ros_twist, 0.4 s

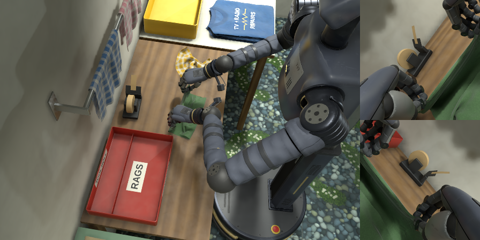R 455 -208 851, 25 -5 -97, 95 21 23, 0, tips 16 48 121, 21 60 125, 4 56 124, -13 53 122, -28 56 110. L 481 -35 853, 25 -2 -97, -85 47 -23, 0, tips 16 -49 121, 21 -57 125, 4 -55 124, -13 -51 122, -28 -54 110. Base. Camera 427 765 2099, 3 -54 -84, -99 -10 3

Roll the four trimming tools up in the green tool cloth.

right_twist: {linear: {x: -0.032, y: 0.004, z: 0.006}, angular: {x: -0.01, y: -0.09, z: 0.00}}
right_gripper: {position: 0.000}
right_thumb: {thumb_x: 0.000, thumb_y: 0.000, thumb_z: 0.000}
right_index: {index_x: 0.000, index_y: 0.000, index_z: 0.000}
right_middle: {middle_x: 0.000, middle_y: 0.000, middle_z: 0.000}
right_ring: {ring_x: 0.000, ring_y: 0.000, ring_z: 0.000}
right_little: {little_x: 0.000, little_y: 0.000, little_z: 0.000}
left_twist: {linear: {x: -0.031, y: 0.004, z: 0.004}, angular: {x: -0.02, y: -0.10, z: 0.00}}
left_gripper: {position: 0.000}
left_thumb: {thumb_x: 0.000, thumb_y: 0.000, thumb_z: 0.000}
left_index: {index_x: 0.000, index_y: 0.000, index_z: 0.000}
left_middle: {middle_x: 0.000, middle_y: 0.000, middle_z: 0.000}
left_ring: {ring_x: 0.000, ring_y: 0.000, ring_z: 0.000}
left_little: {little_x: 0.000, little_y: 0.000, little_z: 0.000}
cmd_vel: {linear: {x: 0.000, y: 0.000}, angular: {z: 0.000}}
